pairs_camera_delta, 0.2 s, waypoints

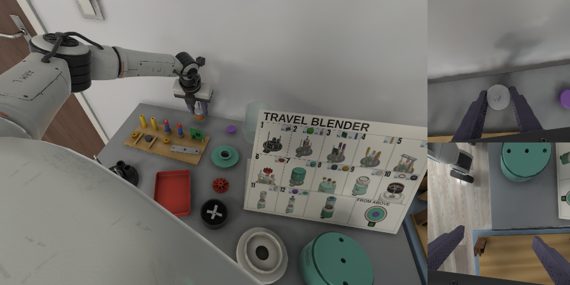R 435 276 283, 0 66 75, 43 -68 59, 128. L -58 -123 828, 9 37 93, 97 20 -17, 41. Base. Head 36 49. Camera 1358, 0 -66 -75

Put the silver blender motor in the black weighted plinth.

R: position x=+0 y=+0 z=+0 rotation rx=-0.1 ry=-0.1 rz=+0.0 | L: position x=-16 y=-15 z=-44 rotation rx=+0.0 ry=-0.3 rz=-0.4 grip=-10 | base forward=+1 left=+0 turn_left=+0.0 | head pan=+0.0 tilt=-0.4
